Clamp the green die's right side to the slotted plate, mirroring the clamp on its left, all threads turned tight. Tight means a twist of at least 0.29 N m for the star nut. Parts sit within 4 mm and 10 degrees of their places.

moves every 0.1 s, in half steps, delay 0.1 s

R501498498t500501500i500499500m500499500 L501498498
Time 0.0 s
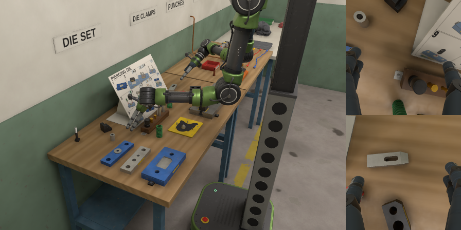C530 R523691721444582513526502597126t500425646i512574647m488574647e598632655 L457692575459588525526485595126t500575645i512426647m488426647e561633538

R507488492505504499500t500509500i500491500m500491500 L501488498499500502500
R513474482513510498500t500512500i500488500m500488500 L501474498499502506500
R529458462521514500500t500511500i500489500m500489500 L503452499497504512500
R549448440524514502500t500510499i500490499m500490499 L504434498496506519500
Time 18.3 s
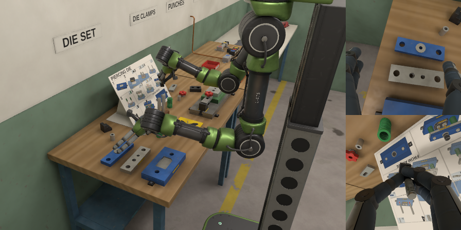C530 R493671650472585544411494455000t500493644i512506645m488509646e571641587 L457676507437574523535500594126t500575645i512426647m488426647e571648469

R553534631490568529500
R557532624486568531500
R563530618484568532500
R565526610484568532500
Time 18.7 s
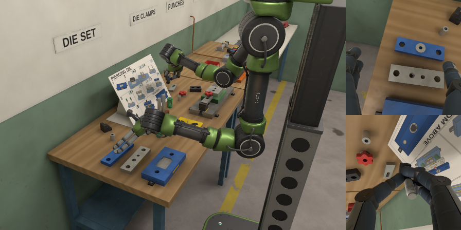C530 R502678674476584550403475495000t500493644i512506645m488509646e569637598 L457676507437574523535500594126t500575645i512426647m488426647e571648469

R569522603482568531500
R573520596479566532500
R577518589479566532500
R579516583479566532500
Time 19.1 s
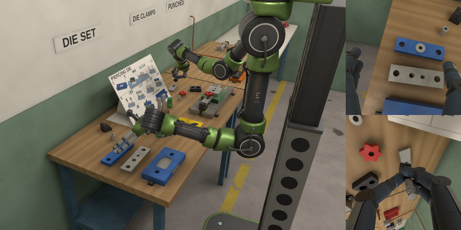C530 R514683692481585548417460538000t500493644i512506645m488509646e570633611 L457676507437574523535500594126t500575645i512426647m488426647e571648469

R580512577479568532500
R584510570476568532500
R585508564476568532500
R587508558477568531500
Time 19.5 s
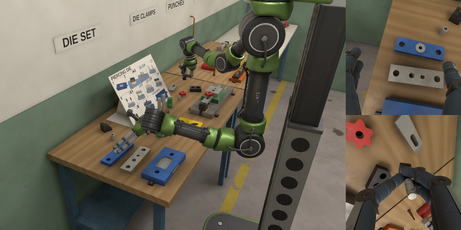C530 R528686706483588544449454573000t500493644i512506645m488509646e575629622 L457676507437574523535500594126t500575645i512426647m488426647e571648469

R588506552478568529500
R589504545478568529500
R589502538478568529500
R589502534479570527500
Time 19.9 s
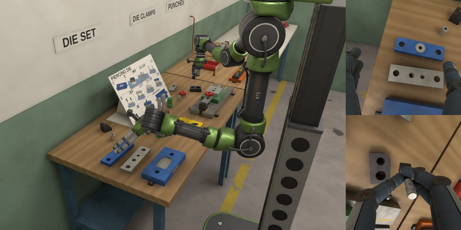C530 R544688716484591538493460591000t500493644i512506645m488509646e583626630 L457676507437574523535500594126t500575645i512426647m488426647e571648469

R588502528479570527500
R588502524479570525500
R587502518480572523500
R585504513479572520500
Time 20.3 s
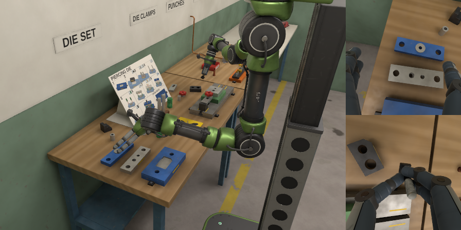C530 R559689721485593533539475589000t500493644i512506645m488509646e593625634 L457676507437574523535500594126t500575645i512426647m488426647e571648469

R583504509480572518500
R580504505481572517500
R577506503480574514500
R572510500480574511500
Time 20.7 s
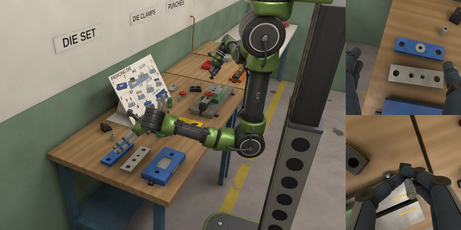C530 R574690723488596527576492565000t500493644i512506645m488509646e601626633 L457676507437574523535500594126t500575645i512426647m488426647e571648469

R567512497479574508500
R560516496478574506500
R552520494477574503500
R542526495475574499500
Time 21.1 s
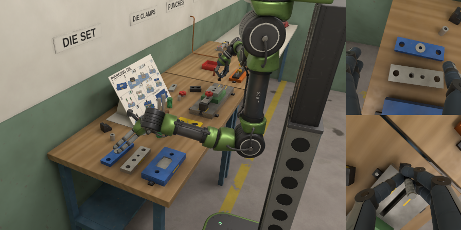C530 R586693723493598518597502524000t500493644i512506645m488509646e605628631 L457676507437574523535500594126t500575645i512426647m488426647e571648469

R534530494476570498500
R523528497477558496500
R512524495480546498500
R504514498489528498500
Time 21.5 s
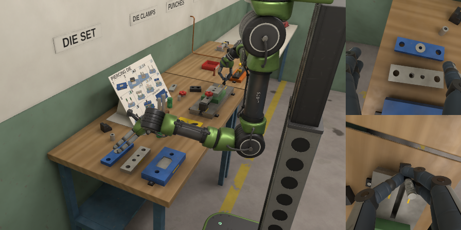C530 R591698722499600504599502484000t500493644i512506645m488509646e606627633 L457676507437574523535500594126t500575645i512426647m488426647e571648469

R502504497496512500500
hold
hold
hold
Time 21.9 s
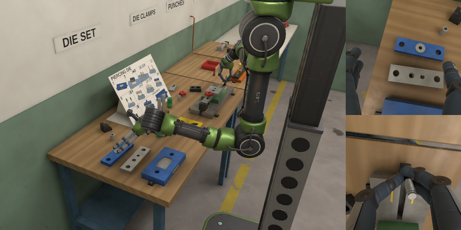C530 R591700722499600500597501475000t500493644i512506645m488509646e606626633 L457676507437574523535500594126t500575645i512426647m488426647e571648469

R501498498498500499500
R500502500489498496500
R499506502481494493500
R496506500479494492500
R496506495481494493500
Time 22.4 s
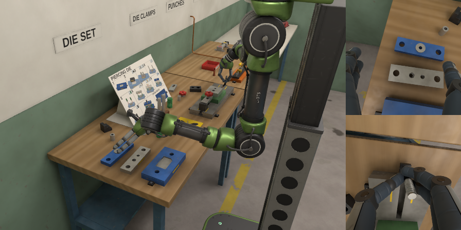C530 R591701722502600493597496477000t500493644i512506645m488509646e605619641 L457676507437574523535500594126t500575645i512426647m488426647e571648469

R494502490
R496498486497498498500
R496498484501500498500
R496498484504500498500
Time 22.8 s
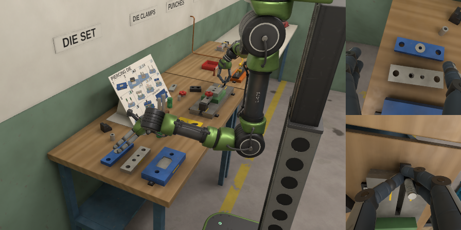C530 R590702721505599486598492480000t500493644i512506645m488509646e604618642 L457676507437574523535500594126t500575645i512426647m488426647e571648469

R496498484504500498500
R494498483506500497500
R495498485506500497500
R495496485506500497500
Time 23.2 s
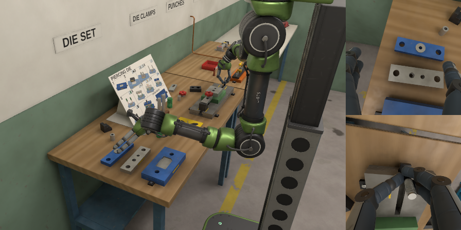C530 R589702719507599489597491479000t500494644i512506645m488509646e603623637 L457676507437574523535500594126t500575645i512426647m488426647e571648469

R497496489
hold
hold
hold
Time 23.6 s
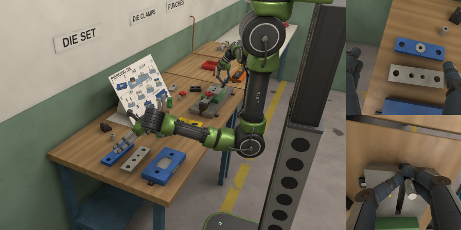C530 R589702717508599491597490479000t500494644i512506645m488509646e603625634 L457676507437574523535500594126t500575645i512426647m488426647e571648469

R495498488503500499500
R491496476505500499500
R484496460
R479496453
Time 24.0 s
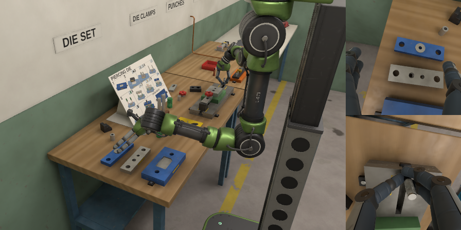C530 R587702714509599493597490479000t500494644i512506645m488509646e602630629 L457676507437574523535500594126t500575645i512426647m488426647e571648469

R477496447
R476498446
R474498445
R474498445
